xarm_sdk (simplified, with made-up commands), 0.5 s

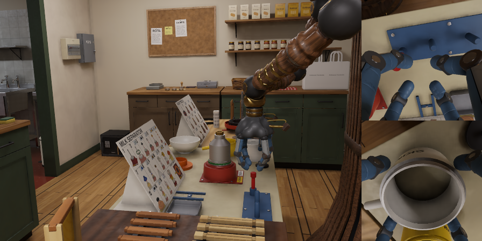R 401 -206 857, 0 -1 -100, 94 35 0, 136, tips 0 -76 179, 77 0 179, 0 79 179, -77 0 179. L 396 364 932, -1 0 -100, -59 81 0, 46, tips 0 33 179, 33 0 179, 0 -33 179, -33 0 178. Base. Camera 382 1612 1337, 22 -96 -19, -98 -22 -3
right.set_servo_cartesian([401.4, -206.3, 857.4, -179.9, 0.3, 110.8])
right.set_gripper_position(590)
right.move_thumb(0.0, -76.2, 178.9)
right.move_index(77.4, -0.1, 178.7)
right.move_middle(-0.2, 78.9, 178.8)
right.move_ring(-77.0, -0.2, 179.2)
left.set_servo_cartesian([396.0, 364.0, 931.9, 179.8, -0.4, -144.0])
left.set_gripper_position(200)
left.move_thumb(0.0, 32.6, 178.7)
left.move_index(33.0, -0.1, 179.2)
left.move_middle(-0.3, -32.9, 179.1)
left.move_ring(-32.9, -0.4, 178.5)
base.move(0.0, 0.0, 0.0)

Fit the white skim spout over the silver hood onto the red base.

right.set_servo_cartesian([401.6, -206.2, 859.7, -179.9, 0.2, 110.8])
right.set_gripper_position(504)
right.move_thumb(0.0, -56.1, 176.9)
right.move_index(45.6, 0.2, 174.9)
right.move_middle(-0.2, 46.1, 174.8)
right.move_ring(-45.5, 0.7, 175.1)
left.set_gripper_position(201)
left.move_thumb(0.0, 33.3, 178.0)
left.move_index(33.3, -0.1, 179.2)
left.move_middle(-0.2, -33.1, 178.8)
left.move_ring(-32.3, -0.7, 178.7)
base.move(0.0, 0.1, 0.0)
